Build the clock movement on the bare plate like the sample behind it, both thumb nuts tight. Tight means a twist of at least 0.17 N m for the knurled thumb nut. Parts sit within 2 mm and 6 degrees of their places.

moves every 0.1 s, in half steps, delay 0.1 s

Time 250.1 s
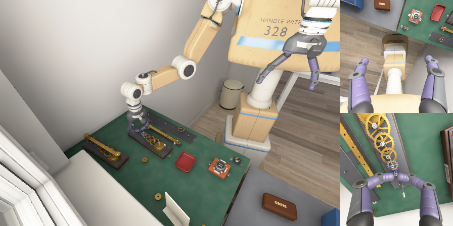C541 R457642385500600500413500451007t500486630i500510631e513576423 L589564361500600500405500531126t500575646i500426647e640484349

hold
hold
hold
hold
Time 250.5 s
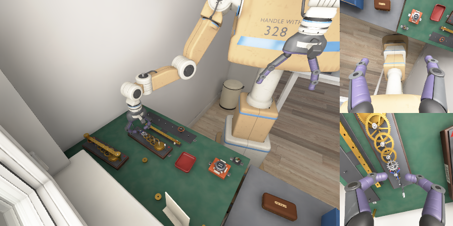C541 R457642385500600500413500451036t500473631i500526631e513576423 L589564361500600500405500531126t500575646i500426647e641484349

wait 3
R503494502
R503490502
R504486500
R509474501500498500500
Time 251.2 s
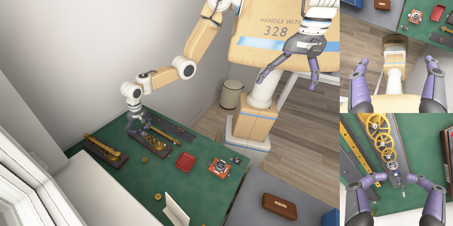C541 R457642385500600500413500451038t500472631i500527631e513576423 L589564361500600500405500531126t500575646i500426647e641484349

R518462502500496500500
R536462504500490500500
R557472508501484498500
R577484509501482498500
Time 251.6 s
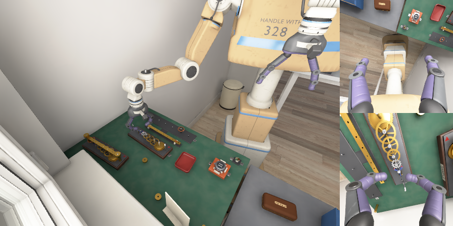C541 R461636385500600500414500448038t500472631i500527631e518578423 L589564361500600500405500531126t500575646i500426647e641484349

R592492512500482500500
R598496510502482501500
R600498511503482499500
R602500511501480498500
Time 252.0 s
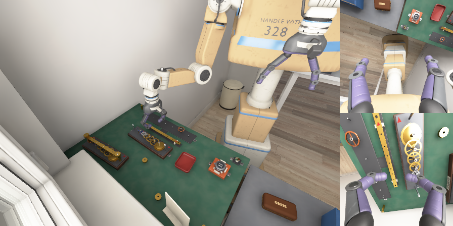C541 R479634387499600500422499437038t500472631i500527631e534585425 L589564361500600500405500531126t500575646i500426647e640484349

R600498511499480497500
R591502511501482498500
R578510507501482498500
R561526506501484498500
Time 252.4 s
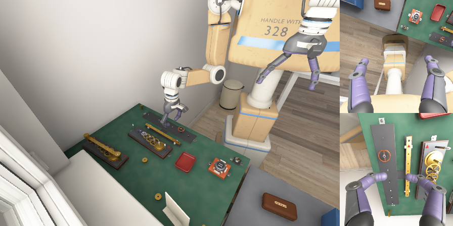C541 R500634390499600500432499427038t500472631i500527631e551588430 L589564361500600500405500531126t500575646i500426647e640484349

R540540504501490498500
R521546504
R508542503498498499500
R503528502
